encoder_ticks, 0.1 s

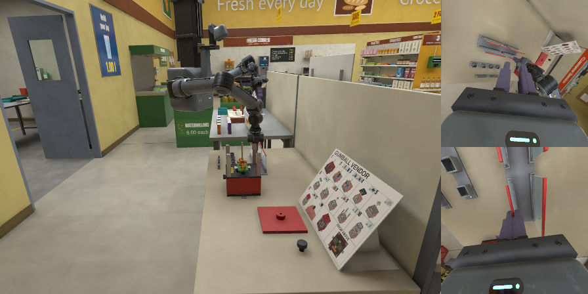R joints 99 16 -123 97 -59 6 -125, 464 -83 114, 0 0 -100, 90 43 0, 3. L joints 127 71 -98 138 -65 15 27, 405 192 416, 37 -43 -82, 53 -63 57, 20. Torso joints 422. Base. Camera 895 -1457 631, -41 85 -32, 90 43 -3
3180,2229,651,3154,1379,2112,625,3,3495,2856,931,3616,1305,2224,2357,20,422,0,0,2048

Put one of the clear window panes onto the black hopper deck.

3185,2231,653,3158,1375,2116,626,1,3495,2855,931,3616,1305,2223,2357,20,422,0,0,2048
